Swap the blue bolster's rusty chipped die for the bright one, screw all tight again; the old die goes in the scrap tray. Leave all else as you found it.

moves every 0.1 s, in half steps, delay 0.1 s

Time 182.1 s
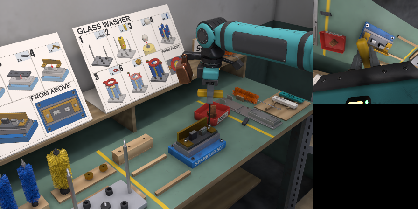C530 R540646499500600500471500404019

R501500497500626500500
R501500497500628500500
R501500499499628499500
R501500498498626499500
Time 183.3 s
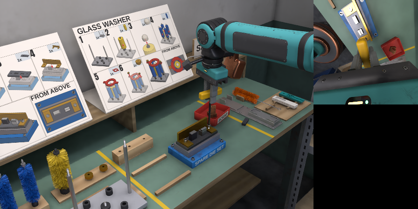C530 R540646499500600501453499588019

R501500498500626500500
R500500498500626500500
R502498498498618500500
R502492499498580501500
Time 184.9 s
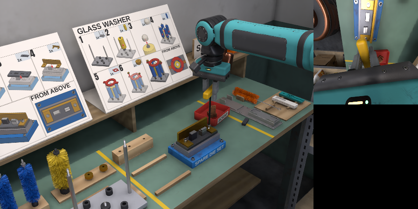C530 R540644500501600500415501552019

R501496497501374502500
R502498498500372502500
R502496498500372500500
R502498499500372500500
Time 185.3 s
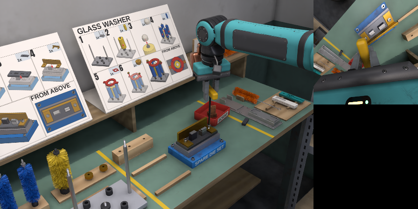C530 R540644499500600500407500463019

R501496498500374500500
R501498498500374500500
R500496497500374500500
R503498496500374500500
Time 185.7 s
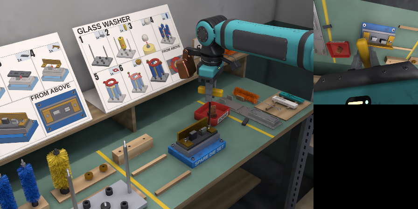C530 R540644499500600500464500407019

R501496498498374501500
R502498500498374500500
R502498500500372500500
R503500499500372500500
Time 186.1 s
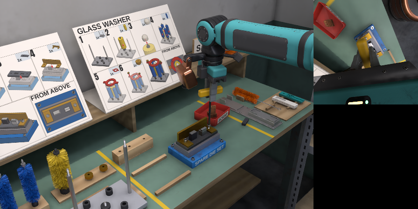C530 R540644499500600500543500410019

R502498497500372500500
R501500499500374500500
R500500500500382500500
R502504499500422500500
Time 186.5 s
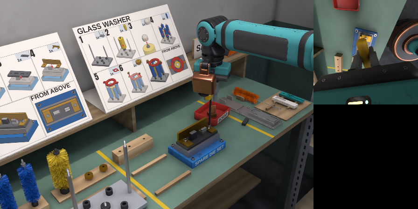C530 R541645499500600500596500471019

R502508498500468500500
R502508498
hold
R502500498500502498500
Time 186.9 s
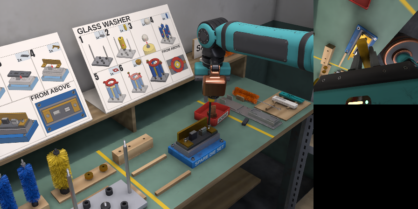C530 R541646499499600500600501494019

hold
hold
R500500498500546498500
R500500498500590498500
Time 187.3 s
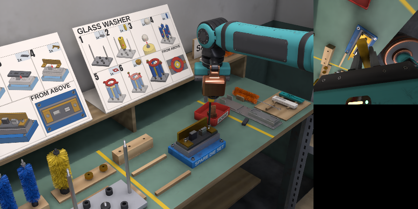C530 R540646499499600500600501492019

R500500498500622500500
R501500497500626500500
R502500496500628500500
R501500499500628500500
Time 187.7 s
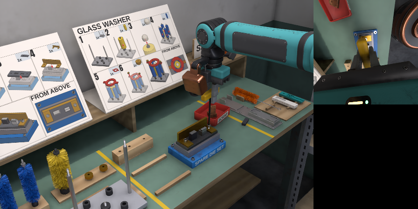C530 R540646499500600500567500426019

R502500497500628500500
R501500498500626500500
R500500498500626500500
R502500498500626500500
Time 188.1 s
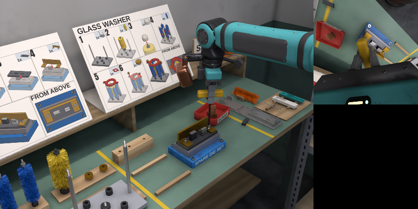C530 R540646499500600500491500400019

R502500498500628500500
R501500497500628500500
R501500497499626498500
R501500499499626499500
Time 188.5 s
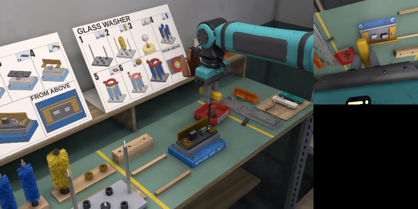C530 R540646499500600500428500431019

R501500498498626499500
R501500498500626500500
R500500498500626500500
R502500498500626500500
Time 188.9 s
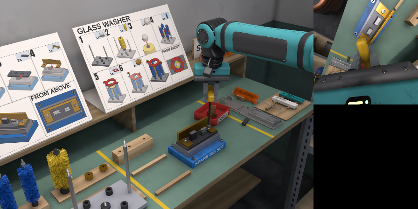C530 R540646499500600500401500516019

R501500498498628501500
R501500497499628498500
R500500497499626498500
R501500498498626499500
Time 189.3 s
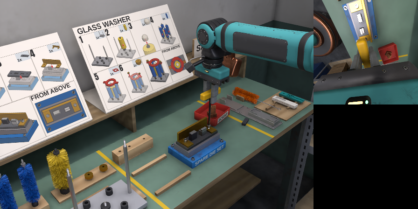C530 R540646499500600501445499583019

R503500499497626501500
R502500499498626499500
R502500498500626500500
R502498498500620500500
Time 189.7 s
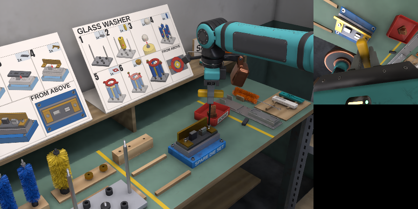C530 R540646499500600500523500597019

R501492497500580500500
R502484499497528499500
R502484499500460500500
R502488499500410500500
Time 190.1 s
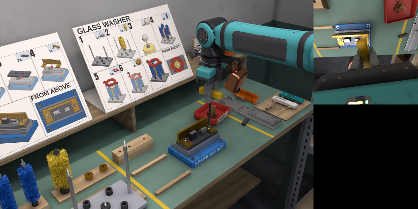C530 R540646499500600500562500578019

R501494497500380500500
R499496498500372500500
R500498498502372500500
R500498498502374500500
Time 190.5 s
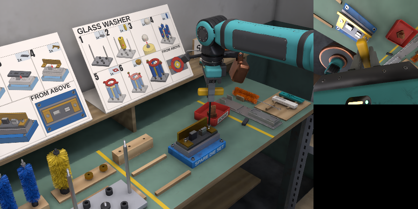C530 R540645499500600499490501599019

R502498498502374500500
R501496498500374500500
R501496498500372500500
R500496497500372500500
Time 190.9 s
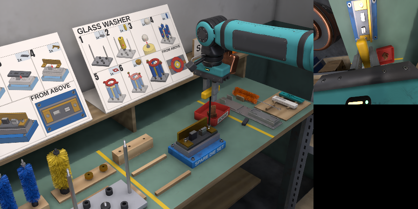C530 R540645500500600500427500568019

R501498497500372500500
R501498497501374502500
R502498498500374502500
R502496498500374500500
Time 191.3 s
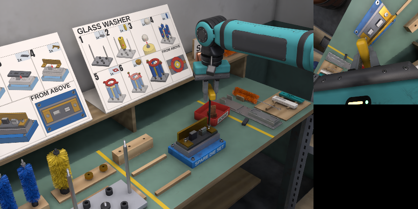C530 R540645499500600500402500483019

R502496499500372500500
R501496498500372500500
R501498498499372502500
R502498499500374500500
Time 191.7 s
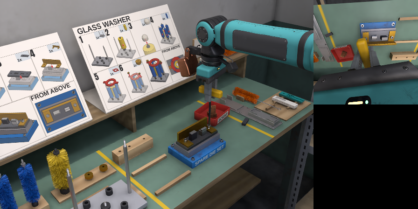C530 R540645499500600500446500416019

R502498499500374500500
R501496498500374500500
R502496498500372500500
R502498498500372500500
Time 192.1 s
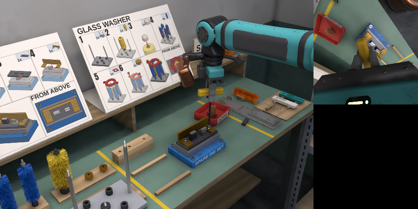C530 R540645499500600500525500403019

R503500499500372500500
R501500498498374499500
R501500499500374500500
R502500499500382500500
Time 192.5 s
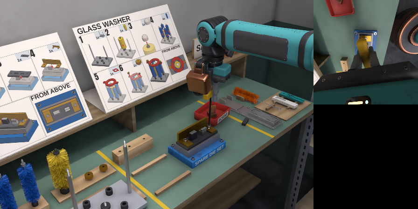C530 R541645499500600500583500444019

R501504497500422500500
R500508498500468498500
R500508498
hold
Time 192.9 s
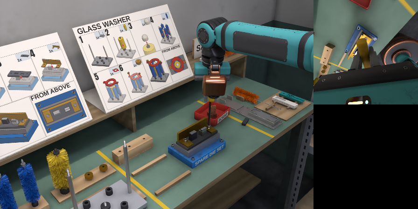C530 R540646499499600500600501495019

R502500498500502500500
hold
hold
R502500498500546500500
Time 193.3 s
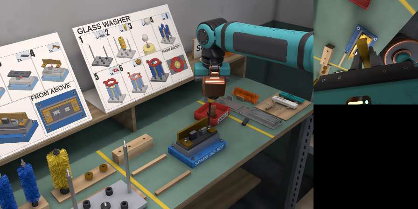C530 R540646499500600500600500494019

R502500498500592500500
R502500498500622500500
R501500497499626498500
R501500497499628498500
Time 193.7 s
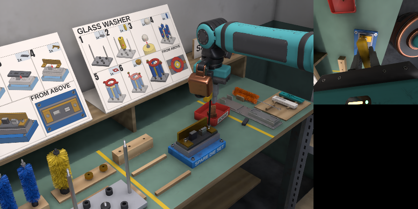C530 R540646499500600500587500450019

R500500497500628500500
R501500498500628500500
R501500498500628500500
R502500499500628500500
